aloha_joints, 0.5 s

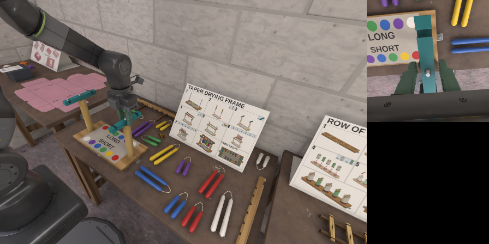R joints -4 22 106 0 52 4, 436 -39 221, 1 0 -100, 1 -100 0, 34. Torso joints 448. Base. Camera 88 -502 649, 69 39 -61, 55 -83 8
[-0.072, 0.388, 1.845, -0.005, 0.902, 0.066, 0.31, 0.448, 0.000, 0.000, 0.000]

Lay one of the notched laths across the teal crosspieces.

[-0.041, 0.335, 1.794, -0.004, 1.006, 0.034, 0.31, 0.448, 0.000, 0.000, 0.000]
